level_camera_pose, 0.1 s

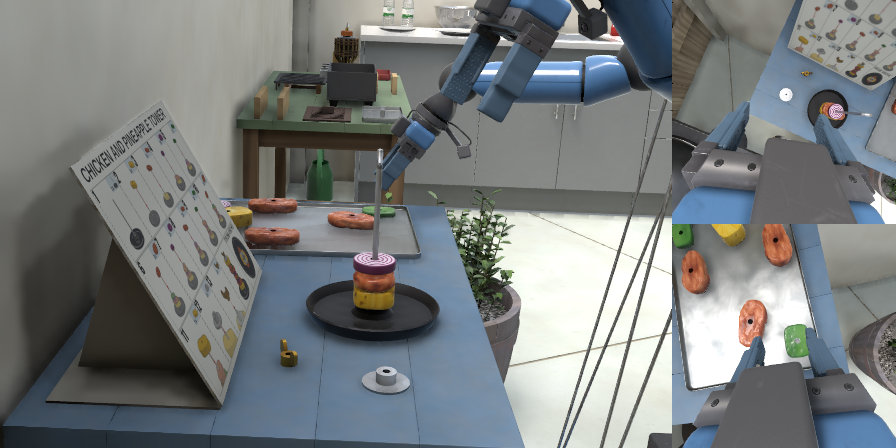R 103 392 1574, -58 82 2, 4 1 100, 59. L 150 136 902, -45 88 -11, -24 0 97, 94. Base. Camera 474, 1 30 96, 100 -3 0
R526598643442582502504501600059 L537534475455588489476500597094 B500500500

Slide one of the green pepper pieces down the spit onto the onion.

R526600648443582504506500600059
